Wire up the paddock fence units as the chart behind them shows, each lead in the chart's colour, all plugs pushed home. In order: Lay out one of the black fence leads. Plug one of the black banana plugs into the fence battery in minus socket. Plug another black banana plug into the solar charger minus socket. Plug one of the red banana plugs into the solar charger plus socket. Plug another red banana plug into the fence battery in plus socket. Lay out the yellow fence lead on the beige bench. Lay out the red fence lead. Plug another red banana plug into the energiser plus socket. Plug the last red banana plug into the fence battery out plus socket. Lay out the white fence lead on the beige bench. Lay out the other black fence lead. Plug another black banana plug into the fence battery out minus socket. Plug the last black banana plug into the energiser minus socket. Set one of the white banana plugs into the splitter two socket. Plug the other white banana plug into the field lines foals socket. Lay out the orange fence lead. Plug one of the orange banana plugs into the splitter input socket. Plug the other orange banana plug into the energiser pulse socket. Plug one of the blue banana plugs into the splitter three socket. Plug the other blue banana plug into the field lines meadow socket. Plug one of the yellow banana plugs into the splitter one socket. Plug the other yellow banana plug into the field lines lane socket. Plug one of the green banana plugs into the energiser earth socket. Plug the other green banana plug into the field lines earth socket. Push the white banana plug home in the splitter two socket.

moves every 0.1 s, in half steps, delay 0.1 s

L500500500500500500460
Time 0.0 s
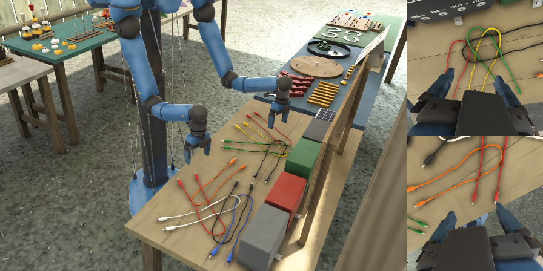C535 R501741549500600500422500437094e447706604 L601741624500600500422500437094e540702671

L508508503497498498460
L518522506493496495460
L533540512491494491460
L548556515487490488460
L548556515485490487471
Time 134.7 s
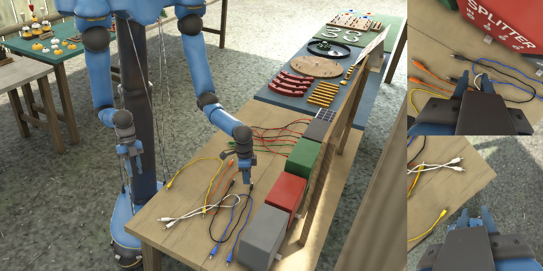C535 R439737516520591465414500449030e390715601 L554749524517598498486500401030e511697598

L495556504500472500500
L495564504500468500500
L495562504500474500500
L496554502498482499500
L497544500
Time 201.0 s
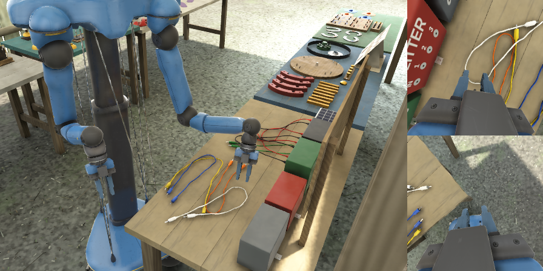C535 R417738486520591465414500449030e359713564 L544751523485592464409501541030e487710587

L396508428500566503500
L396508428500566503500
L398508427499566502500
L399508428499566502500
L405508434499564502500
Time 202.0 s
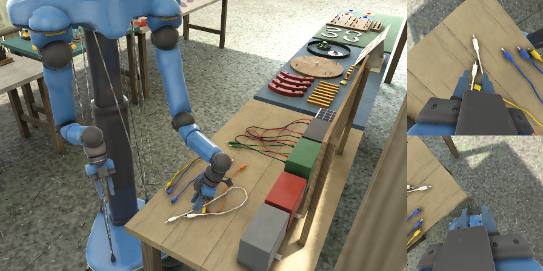C535 R417738485520591465414500449030e359713564 L499755492460592495487500599030e485703565

hold
L500500500
hold
L496510499
L490528500500498500500
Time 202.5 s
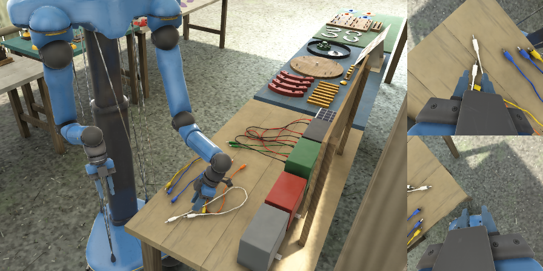C535 R417738486520591465414500449030e359713564 L499755492460592495487500599030e485703565

L487544501
L487550501500498500500
L490548500
L494542501
L498526499498498499470
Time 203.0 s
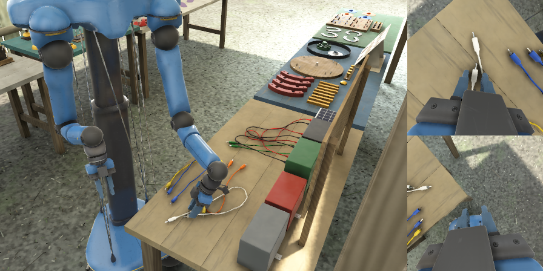C535 R417738486520591465414500449030e359713564 L496766492460591495486499599030e483704566

L500510500
L499504502500500500500
hold
hold
hold
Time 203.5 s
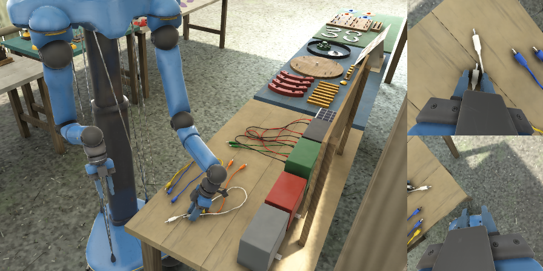C535 R417738486520591465414500449030e359713564 L496769492460592494485500599030e483704565

hold
hold
hold
hold
hold
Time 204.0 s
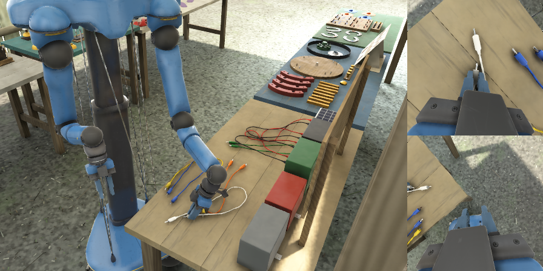C535 R417738486520591465414500449030e359713564 L496769492460592494485500599013e483704565

hold
hold
hold
L500478500500494500500
L502452501500488500500
L515430503500472500500
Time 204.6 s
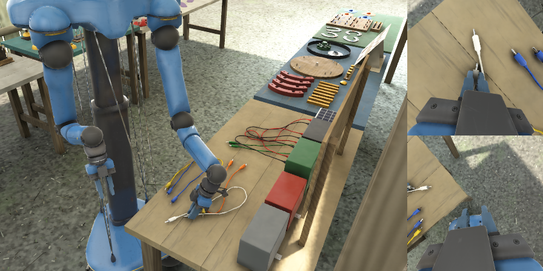C535 R417738486520591465414500449030e359713564 L496768492460592493483500599012e483704566

L529424508500454500500
L548442512500440500500
L559468518500432500500
L568486519500428500500
L571496521500428500500
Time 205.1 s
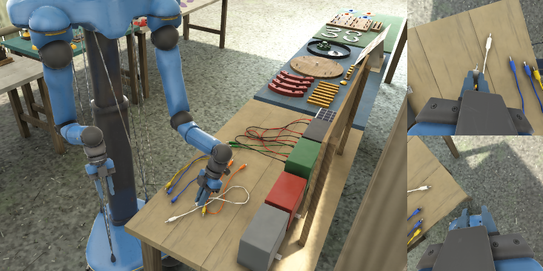C535 R417738486520591465414500449030e359713564 L506752494468592477442500581012e482708575

L573500522500430500500
L571500524501430498500
L571498524501428498500
L571498524501428498500
L573498525501428498500
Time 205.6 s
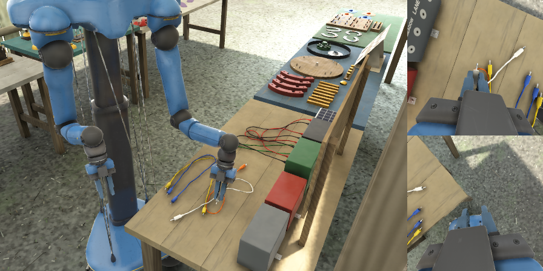C535 R417738486520591465414500449030e359713564 L527751501492592461402500520012e481711584

L573500528500428500500
L571498528500430500500
L571498528500430500500
L571498528501428498500
L572502530501428498500
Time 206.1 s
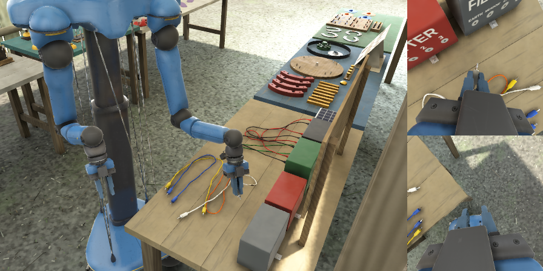C535 R417738486520591465414500449030e359713564 L545751508516592464408500461012e481711586

L574510524500432500500
L573520515500436500500
L559528500500454500500
L541530490500474500500
L520520492500488500500
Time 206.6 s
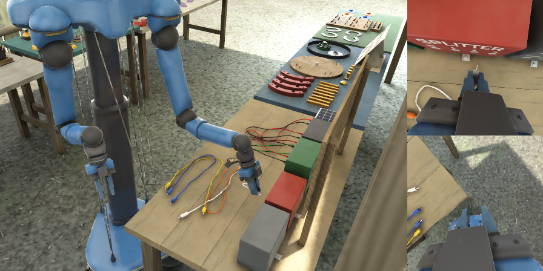C535 R417738486520591465414500449030e359713564 L564755513533592479446500416012e488708580

hold
hold
hold
hold
hold
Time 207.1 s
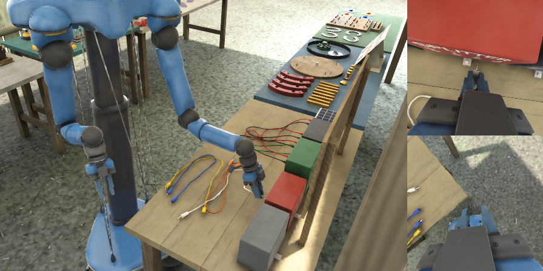C535 R417738486520591465414500449030e359713564 L567758512534592481450500413012e490707578

hold
hold
hold
L504502501
L510504500500498500500
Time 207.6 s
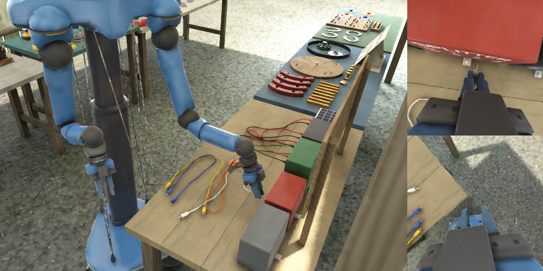C535 R417738486520591465414500449030e359713564 L567758511534592481450500413012e490707578

L511502498
L510500497
L512498494
L517498490
L521498488498500499500
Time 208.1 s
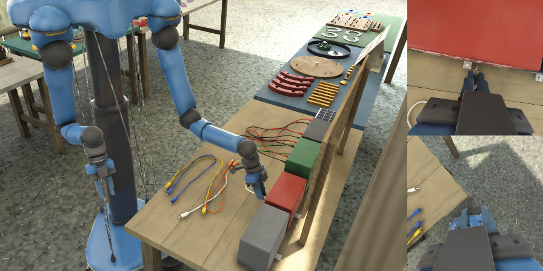C535 R417738486520591465414500449030e359713564 L570758511534592481451500413012e492706577

L532498483
L542498476496500492500
L550500472494500488500
L547500472
L525502486
